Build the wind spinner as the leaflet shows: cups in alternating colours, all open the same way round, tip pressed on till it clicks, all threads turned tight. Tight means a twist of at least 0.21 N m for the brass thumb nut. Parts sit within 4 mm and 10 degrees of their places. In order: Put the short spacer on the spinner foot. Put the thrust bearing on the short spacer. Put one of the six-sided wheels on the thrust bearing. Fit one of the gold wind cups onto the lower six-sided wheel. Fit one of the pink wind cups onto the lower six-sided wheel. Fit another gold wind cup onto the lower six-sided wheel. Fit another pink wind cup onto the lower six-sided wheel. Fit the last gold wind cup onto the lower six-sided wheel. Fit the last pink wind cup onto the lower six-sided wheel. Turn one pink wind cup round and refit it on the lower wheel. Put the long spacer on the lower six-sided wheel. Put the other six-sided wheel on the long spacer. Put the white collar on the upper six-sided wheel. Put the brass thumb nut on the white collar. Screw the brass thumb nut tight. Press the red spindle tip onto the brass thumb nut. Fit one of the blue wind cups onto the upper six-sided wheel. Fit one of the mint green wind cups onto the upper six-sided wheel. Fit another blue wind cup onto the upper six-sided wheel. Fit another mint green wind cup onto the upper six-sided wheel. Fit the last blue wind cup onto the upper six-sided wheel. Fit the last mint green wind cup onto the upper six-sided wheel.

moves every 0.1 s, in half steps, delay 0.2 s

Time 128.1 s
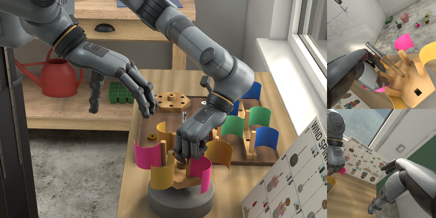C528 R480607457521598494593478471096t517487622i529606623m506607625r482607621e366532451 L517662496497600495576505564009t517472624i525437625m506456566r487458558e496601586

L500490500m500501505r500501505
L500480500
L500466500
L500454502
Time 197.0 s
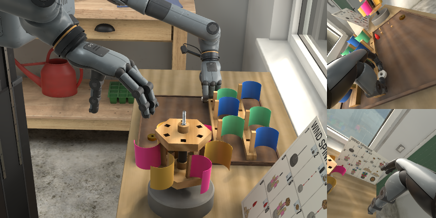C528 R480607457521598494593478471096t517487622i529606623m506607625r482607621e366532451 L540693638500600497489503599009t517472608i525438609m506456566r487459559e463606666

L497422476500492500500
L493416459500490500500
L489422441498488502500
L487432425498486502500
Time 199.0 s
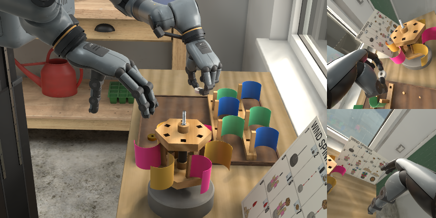C528 R480607457521598494593478471096t517487622i529606623m506607625r482607621e366532451 L526645551500600497440502580009t517472608i525438609m506456566r487459559e472612655

L484470401500482500500
L484472401500484500500
L484474405500484498500
L486476419500486498500
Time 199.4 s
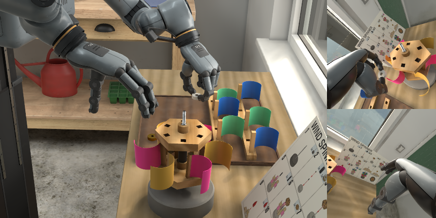C528 R480607457521598494593478471096t517487622i529606623m506607625r482607621e366532451 L523638529501600498429502571009t517472608i525438609m506456566r487459559e481619634

L489482439500490500500
L494490468498494500500
hold
L500498502
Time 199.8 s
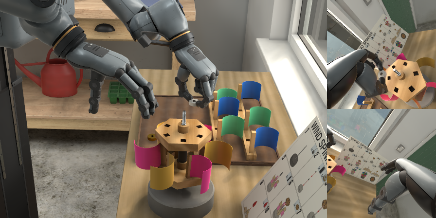C528 R480607457521598494593478471096t517487622i529606623m506607625r482607621e366532451 L520634513501600498423502564009t517472608i525438609m506456566r487459559e485619614

hold
L498500496
L482502482
L466502470500500498500
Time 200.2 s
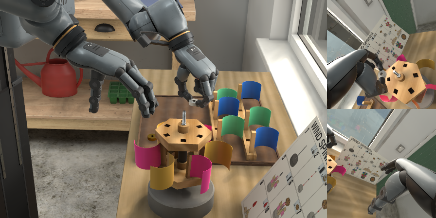C528 R480607457521598494593478471096t517487622i529606623m506607625r482607621e366532451 L520633513502600497423503563009t517472608i525438609m506456566r487459559e485619613

L471506477
L485510490
L496514498
L500514500
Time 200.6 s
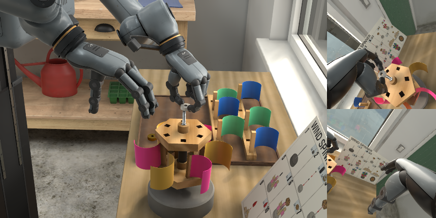C528 R480607457521598494593478471096t517487622i529606623m506607625r482607621e366532451 L514634508503600497423504563009t517472608i525438609m506456566r487459559e484620610

hold
L500502500
hold
hold
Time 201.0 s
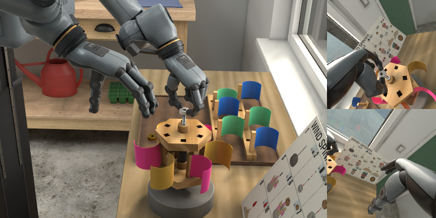C528 R480607457521598494593478471096t517487622i529606623m506607625r482607621e366532451 L514637508502600497423504563009t517472608i525438609m506456566r487459559e484621610

L500518502t502497499r500499499
L500534502
L500530500
L500520500
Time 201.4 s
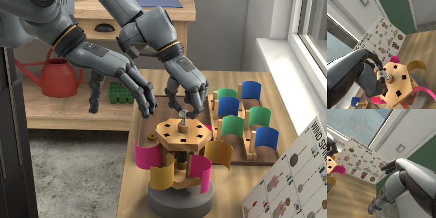C528 R480607457521598494593478471096t517487622i529606623m506607625r482607621e366532451 L514638508502600497423504563009t517472608i525438609m506456566r487458558e483621610

L500514500
L500510500t500498499i500504498
L500506500t500499500i500501500
Lt500501500i500499500
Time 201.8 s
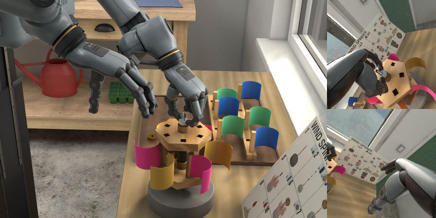C528 R480607457521598494593478471096t517487622i529606623m506607625r482607621e366532451 L514644508502600497423504563009t518472608i525438609m506456566r487458558e482623611

Lt500502500i500499500
Lt500502500i500498500
Lt500503500i500498500
Lt500506500i501493499m500500501r500501501
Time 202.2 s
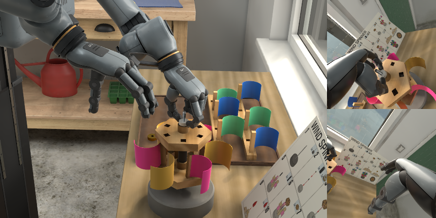C528 R480607457521598494593478471096t517487622i529606623m506607625r482607621e366532451 L514644508503600497423504563011t518474608i525437610m506456566r487458558e481623611

Lt500505500i501493500m500501505r500501505
Lt499502500m500500506r500502506
Li500498500m500500506r500501506
Lm500500504
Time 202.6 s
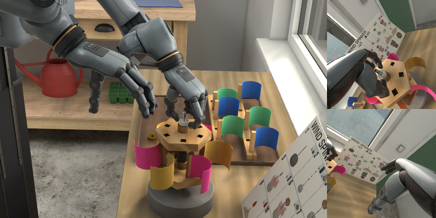C528 R480607457521598494593478471096t517487622i529606623m506607625r482607621e366532451 L514644508502600497423504563020t518479608i526430609m506457569r487459561e481623611

Lm500500503r500500503
hold
hold
L500490502
L500480502
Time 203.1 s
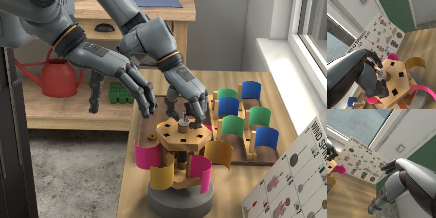C528 R480607457521598494593478471096t517487622i529606623m506607625r482607621e366532451 L514644508502600497423504563020t517479608i526429609m506456574r487460566e481623611

L500472500
L500468500
L500478500
hold
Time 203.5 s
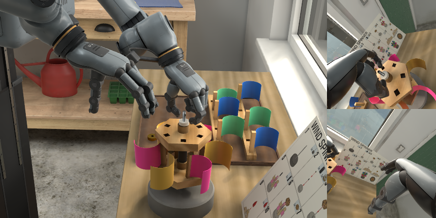C528 R480607457521598494593478471096t517487622i529606623m506607625r482607621e366532451 L514641508502600497423504563020t517479608i526429609m506456575r487460567e482622611

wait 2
Lt500500501i500499502m500500501
Lt500505508i500492510m500499512
Lt499517514i502479515m500489531
Lt500528512i502473511m500460545
